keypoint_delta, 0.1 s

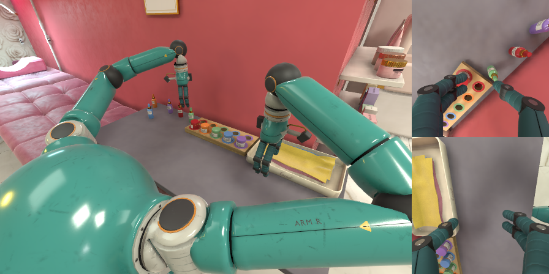R 174 360 417, 6 100 7, -61 9 -78, 79, tips 0 -49 146, 12 47 146, -12 47 147. L -104 365 866, 6 100 1, 2 -2 100, 46, tips 0 32 145, 12 -31 146, -12 -31 147. Base. Camera 503, -1 55 83, 100 2 0

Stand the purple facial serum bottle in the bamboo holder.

R500500500t500500500i500500500m500500500 L476501523502499497516499512t500497499i500503499m500503499 B500500500
